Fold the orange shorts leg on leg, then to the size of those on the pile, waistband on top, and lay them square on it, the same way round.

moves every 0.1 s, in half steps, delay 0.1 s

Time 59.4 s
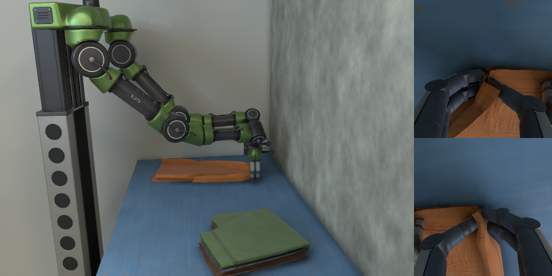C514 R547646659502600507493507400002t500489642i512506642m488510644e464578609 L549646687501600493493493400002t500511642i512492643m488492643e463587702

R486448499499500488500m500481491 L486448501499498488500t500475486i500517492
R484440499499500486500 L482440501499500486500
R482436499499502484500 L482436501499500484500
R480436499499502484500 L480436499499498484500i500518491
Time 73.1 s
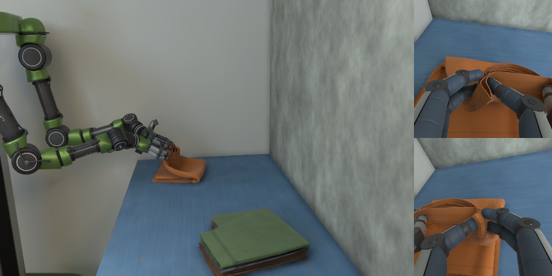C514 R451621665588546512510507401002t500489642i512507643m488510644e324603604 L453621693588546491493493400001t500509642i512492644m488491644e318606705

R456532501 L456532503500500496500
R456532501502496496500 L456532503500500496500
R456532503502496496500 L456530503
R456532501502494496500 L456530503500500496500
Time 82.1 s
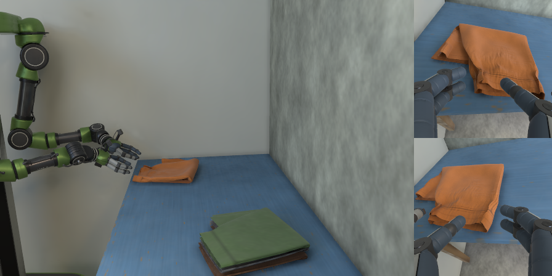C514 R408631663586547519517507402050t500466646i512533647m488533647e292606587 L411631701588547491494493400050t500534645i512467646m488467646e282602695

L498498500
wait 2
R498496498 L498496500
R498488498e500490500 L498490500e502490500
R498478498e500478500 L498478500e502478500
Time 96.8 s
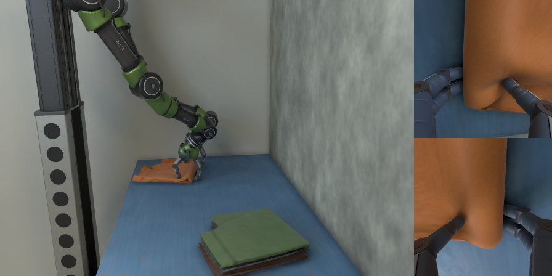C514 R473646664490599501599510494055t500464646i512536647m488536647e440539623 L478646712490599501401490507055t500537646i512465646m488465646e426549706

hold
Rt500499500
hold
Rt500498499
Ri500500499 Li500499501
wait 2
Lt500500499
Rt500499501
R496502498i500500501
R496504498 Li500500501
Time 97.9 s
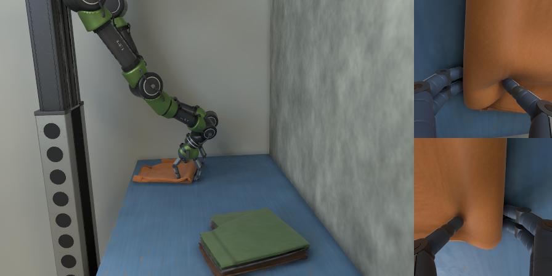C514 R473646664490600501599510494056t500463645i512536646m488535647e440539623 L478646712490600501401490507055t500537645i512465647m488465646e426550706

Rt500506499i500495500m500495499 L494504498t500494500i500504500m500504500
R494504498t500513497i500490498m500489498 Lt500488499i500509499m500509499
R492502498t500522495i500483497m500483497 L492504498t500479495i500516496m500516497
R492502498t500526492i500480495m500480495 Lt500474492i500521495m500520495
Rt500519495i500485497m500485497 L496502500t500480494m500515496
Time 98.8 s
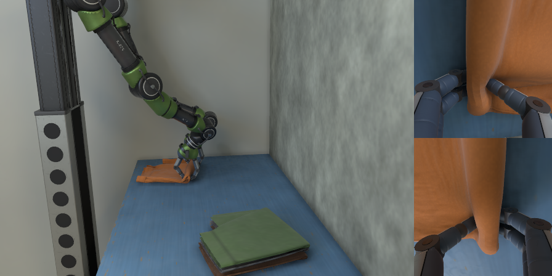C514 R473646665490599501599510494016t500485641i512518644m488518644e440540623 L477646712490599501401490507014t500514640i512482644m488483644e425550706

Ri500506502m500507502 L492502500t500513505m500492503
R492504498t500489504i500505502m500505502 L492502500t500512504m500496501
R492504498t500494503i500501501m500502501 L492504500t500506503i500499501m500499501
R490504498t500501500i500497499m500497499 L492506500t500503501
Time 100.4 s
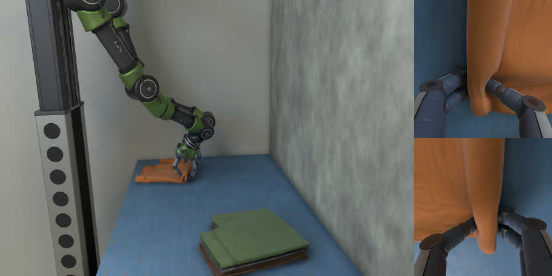C514 R470646665490599501599510494006t500490641i512513643m488513644e436542622 L475647712490599501401490507004t500508640i512486644m488488644e423551706

R490506496t500522488m500481492 L492504500t500480489m500519492
Ri500482493 L492504500i500520491
R492504494 L492504500
Li500521491
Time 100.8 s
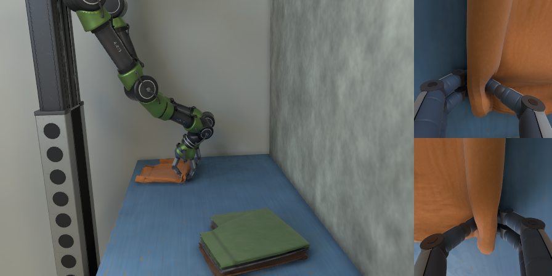C514 R470646665490599501599510494004t500490641i512511643m488512644e436542621 L474647712490600501401490507004t500508640i512487644m488489644e422551706

hold
hold
hold
L494506500
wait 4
R494502496498500498500 L494502500500500498500
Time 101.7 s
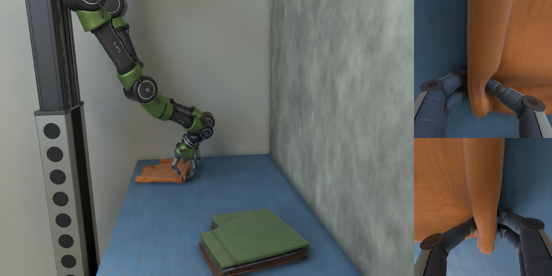C514 R469646665490599502599510494004t500490641i512511643m488512644e435542621 L474647712490600501401490507004t500508640i512487644m488489644e422551706

R494498496498500496500 L494496500500500496500
R494492496498500492500 L494490500500500492500
R494484496498500490500i500482492m500481492 L494482500498498490500t500479489m500519491
R494476496498500486500t500523488 L494472500498498486500
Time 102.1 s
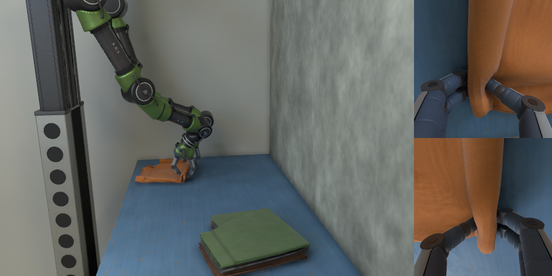C514 R469644665494600501600507493004t500490641i512511644m488512644e431545619 L474646712494600500400494507003t500509641i512487644m488489644e418552706

R494470498498500482500t500523487 L494466500498500482500t500479488
R494466498498500480500m500480491 L494462498498500480500t500478488i500521491m500519491
R496462498496500478500i500481492 L496460498498500478500
R498462498496500478500 L496458498498500478500
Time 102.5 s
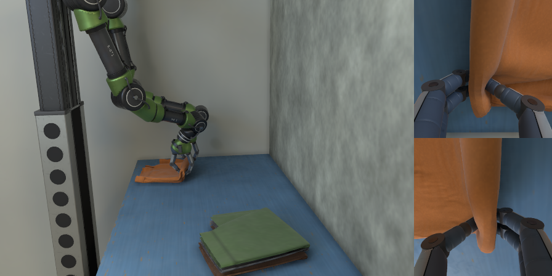C514 R469639665504600499600496493004t500491641i512511644m488513645e422549613 L473640712504600499400504506003t500508641i512487645m488489644e408553705

R498462500498500480500 L498458500498500480500m500520491
R498462498498500480500t500523487i500481491 L498458500498500480500i500522490
R498460498498500482500 L498456498498500480500t500478487
R500456496498500480500 L498454496500498480500
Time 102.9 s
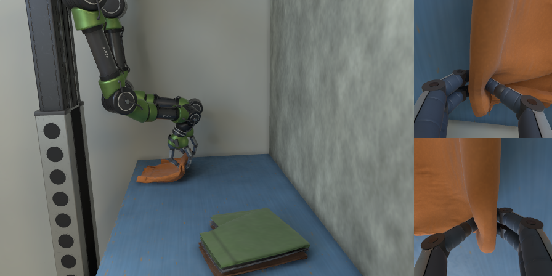C514 R469633665516599498598484494004t500491641i512511644m488513645e416551609 L474633712516599498402516506003t500508641i512487645m488489645e398554705

R500454496498500480500 L500452496500498480500
R502450494498500480500m500479490 L500450496498498480500
R502448494498498480500 L502450494498500480500m500521490
R504448492498498478500 L502448492498500480500
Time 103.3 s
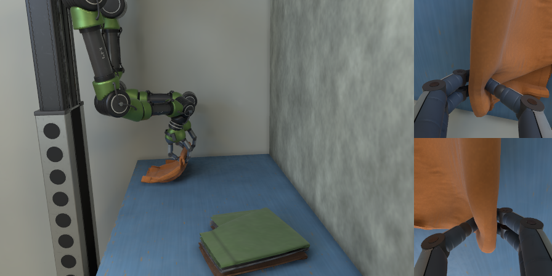C514 R470625664527596497596473494004t500491641i512511644m488513645e411553605 L474624711527596497404528505003t500508641i512487645m488489645e391554704

R504448492498498478500 L504448492498500480500i500522489
R504448490498498478500 L502448490498498480500
R504446490498498480500 L502448490498498480500
R504448488498500480500 L502448488498498480500
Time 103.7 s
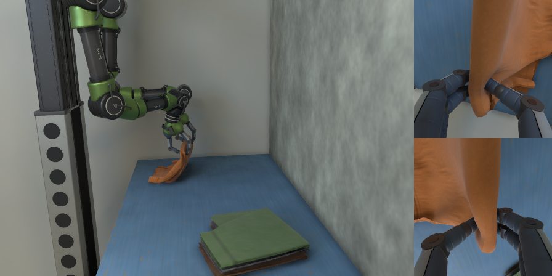C514 R471616663539592496592461496004t500491641i512511645m488513645e406553601 L475616710538592497408539504003t500508641i512487645m488489645e384553703

R504450488498500482500 L502450488498498480500
R504454486498498482500 L502452486498498480500
R504454484498498482500 L500454486498498482500
R502454480498498482500 L500454482498498482500
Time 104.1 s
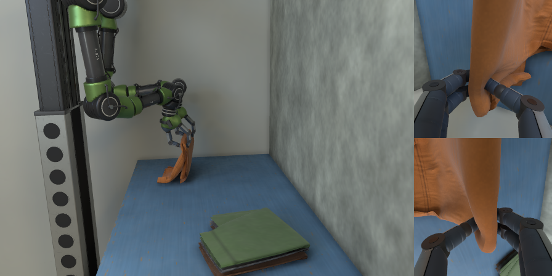C514 R472608661548587496587452497004t500491641i512511645m488513645e403554598 L476607708549587496413549503003t500508641i512487645m488489645e378552703

R502454478498498480500 L500454478498498482500
R502452476498498480500i500480490m500478490 L500454474498498480500
R502454472498496480500 L498454472498498482500
R504454470498496482500 L498454470500498482500
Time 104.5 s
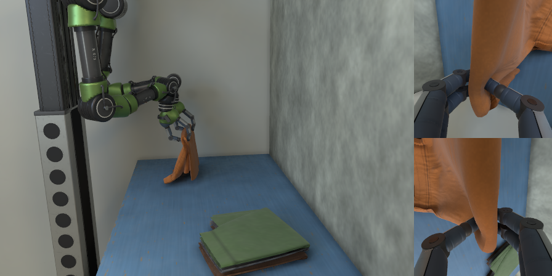C514 R473600657558582496582442499004t500492641i512512645m488513645e399554594 L477600704558582496418558501003t500508641i512487645m488489645e373550704

R504456466498496482500t500523487 L498454468500498482500
R504456466498498484500 L498456466498496482500
R504458464498498484500 L498460466498496484500
R504462464498496484500 L496464464498496486500
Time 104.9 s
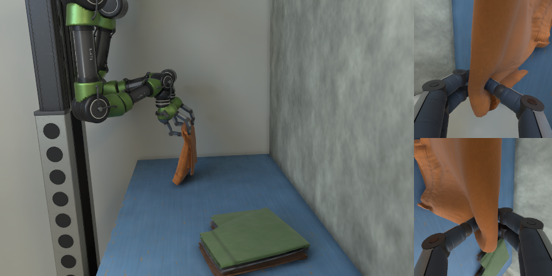C514 R475592651565576496576435501004t500492641i512512645m488514646e396554590 L477592699565576497424565500003t500508641i512487645m488489645e368549707

R504466462500496486500 L498466462500496486500
R506470460500496488500 L498470460500496488500
R506474460500496490500 L498474460500496490500
R506478458500496490500 L498476458500496490500
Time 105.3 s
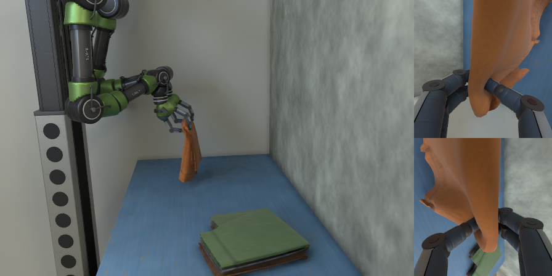C514 R476587645570571498571430503004t500492641i512512645m488514646e391553586 L477587692571571499429571498003t500508641i512487645m488489645e367548711

R506480456500496490500 L496480456500496492500
R506480450500494492500 L496482450500494492500
R504482444500494492500 L496482444500494494500
R504482438500494492500 L496482438500494494500
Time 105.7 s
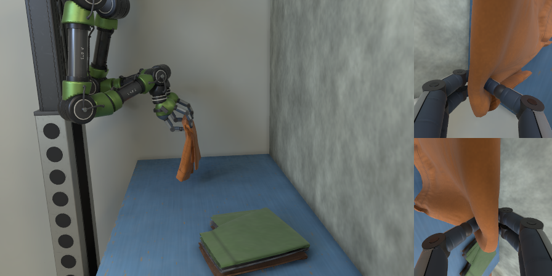C514 R477584637574568500568426505004t500492641i512512645m488514646e385552582 L477584684574568502432574496003t500508641i512487645m488489645e370549716

R506484434500494492500 L494484434500494494500
R506484432500492494500 L494486432500494494500
R506484432500492494500 L494486430500494494500
R504486432500494494500 L494486432500494494500
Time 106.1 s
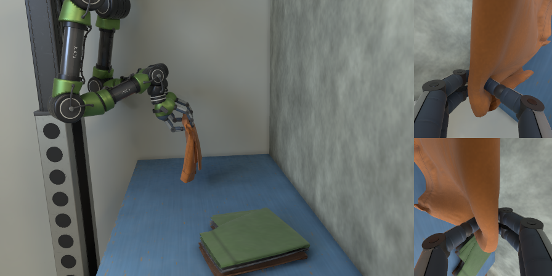C514 R479581626576565504565424507004t500492641i512512645m488514646e377550580 L477582673576565505435576494003t500508641i512487645m488489645e377550720

R504488434500494494500 L494486434498494494500
R504488440500494494500 L494488440498494496500
R504490444i500479490 L494490444498494496500
R502490452498496496500 L494492450
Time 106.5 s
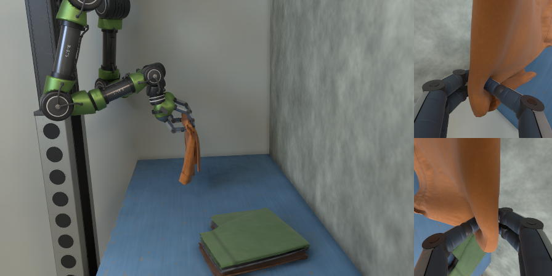C514 R480579615577563507562422509004t500492641i512512645m488514646e369548582 L476580662577563507438578491003t500508641i512487645m488489645e384552718

R502492460 L494492458500496498500
R500494470 L496494470500496498500
R500496480500498498500 L496496480
R500496488 L498498490
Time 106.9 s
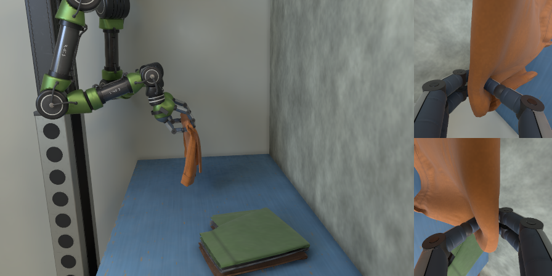C514 R481578609578562508561422511004t500492641i512512645m488514646e366547585 L476579656578562509439578490003t500508641i512487645m488489645e388553716

hold
hold
hold
hold
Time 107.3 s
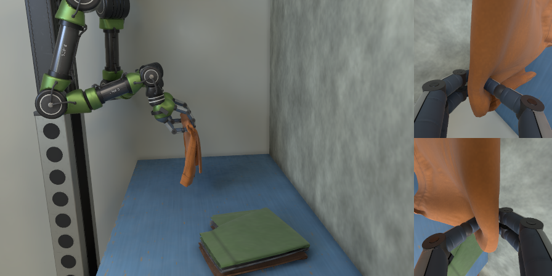C514 R481578609578562508561421511004t500492641i512512645m488514646e366547586 L476579656578562509439578489003t500508641i512487645m488489645e389553715

hold
R498500502
L498500502
hold
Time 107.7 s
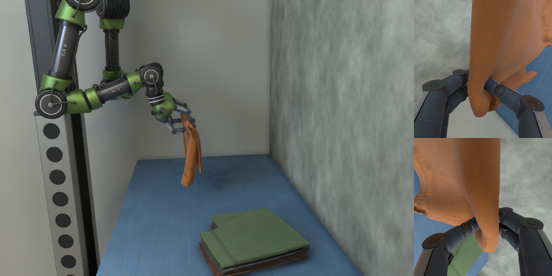C514 R481578609578562508561421511004t500492641i512512645m488514646e366547586 L476579656578562509439578489003t500508641i512487645m488489645e389553716

hold
hold
hold
hold
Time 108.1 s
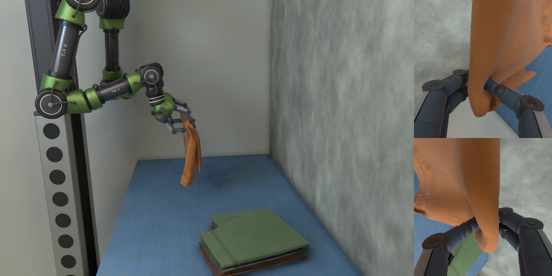C514 R481578609578562508561421511004t500492641i512512645m488514646e366547586 L476579656578562509439578489003t500508641i512487645m488489645e389553716

hold
hold
hold
hold
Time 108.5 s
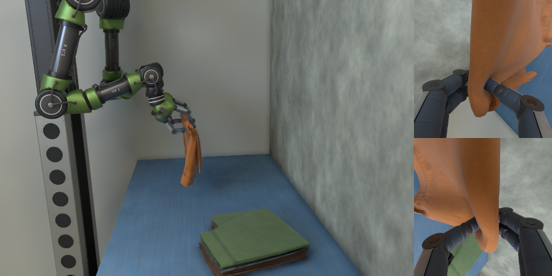C514 R481578609578562508561421511004t500492641i512512645m488514646e366547586 L476579656578562509439578489003t500508641i512487645m488489645e389553716

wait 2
B500497501
B500491502
B499483503
B499476504
